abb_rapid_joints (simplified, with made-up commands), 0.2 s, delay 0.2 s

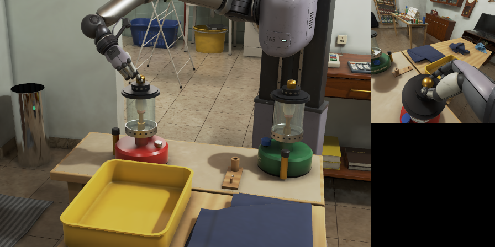R joints 117 41 19 52 14 -78 -58, 540 -270 266, -40 45 -80, 75 66 0, 12, tips 13 20 104, 13 54 105, 6 36 58, -8 34 52. Torso joints 825. Base. Camera 1799 522 720, -83 -42 -37, -46 89 2
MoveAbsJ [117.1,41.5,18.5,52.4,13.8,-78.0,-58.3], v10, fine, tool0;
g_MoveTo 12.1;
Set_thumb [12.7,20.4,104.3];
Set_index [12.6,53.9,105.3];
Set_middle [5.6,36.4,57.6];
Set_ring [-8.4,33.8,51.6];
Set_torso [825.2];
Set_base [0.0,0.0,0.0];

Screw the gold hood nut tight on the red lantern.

MoveAbsJ [138.1,48.6,5.4,80.8,16.9,-46.3,-47.8], v600, fine, tool0;
g_MoveTo 0.0;
Set_thumb [13.4,28.7,102.5];
Set_index [13.6,45.6,103.1];
Set_middle [5.6,36.4,54.3];
Set_ring [-8.4,34.2,48.4];
Set_base [0.0,0.1,0.0];
